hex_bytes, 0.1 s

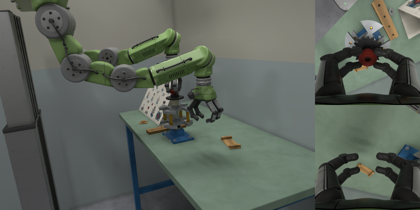R 167 334 985, 0 100 1, -70 0 72, 36, tips 18 -26 130, 18 26 130, -18 27 131, -18 -26 131. L 61 254 1210, 0 100 0, 30 0 95, 23, tips 18 21 130, 18 -19 130, -18 -20 131, -18 22 130. Base. Camera 485, -2 25 97, 100 8 0

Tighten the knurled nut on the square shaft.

800800800800800800B6A8008008008008008008008008008008008008008008007FE800A9AEE68007F47F98008008008008147EF8007E77FB800800800
